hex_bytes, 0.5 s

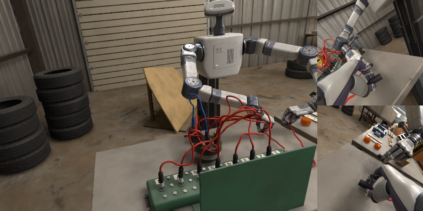R 538 637 1075, -2 99 12, 98 0 19, 13, tips 15 33 124, 23 61 125, 6 61 125, -10 43 56, -22 42 51. L 677 602 1080, -32 93 17, 93 34 -12, 13, tips 15 -32 124, 24 -61 125, 6 -60 125, -10 -43 56, -22 -42 51. Base. Camera 674, -3 37 93, 100 9 0

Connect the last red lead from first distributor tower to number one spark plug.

92D6245DB94343D9CCFE680C8597C47F87CD7DE7F97D27DF80080080080080080096D77261D71140C896FFF7F97F18017F98048017FE8027FF800800800800800800800800800
